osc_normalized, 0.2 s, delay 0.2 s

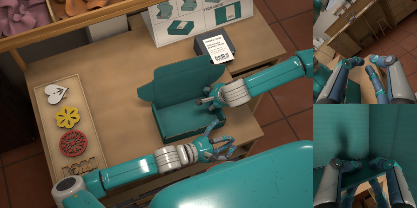R 448 -134 41, 45 2 -89, 61 -74 29, 11, tips 0 -17 118, 18 0 121, 0 7 120, -7 0 119. L 256 -97 102, 1 -97 -23, -99 -5 13, 90, tips 0 20 123, 10 0 123, 0 -83 118, -10 0 123. Base. Camera -56 225 1168, 43 -13 -89, -33 -94 -2

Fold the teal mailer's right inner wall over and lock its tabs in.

[0.000, 0.000, 0.000, 0.000, 0.000, 0.000, 1.00, 0.000, 0.000, 0.000, 0.000, 0.000, 0.000, 0.000, 0.000, 0.000, 0.000, 0.000, 0.000, -0.004, -0.015, -0.004, 0.000, 0.000, 0.000, -0.42, 0.000, 0.000, 0.000, 0.000, 0.000, 0.000, 0.000, 0.000, 0.000, 0.000, 0.000, 0.000, 0.000, 0.000, 0.000]
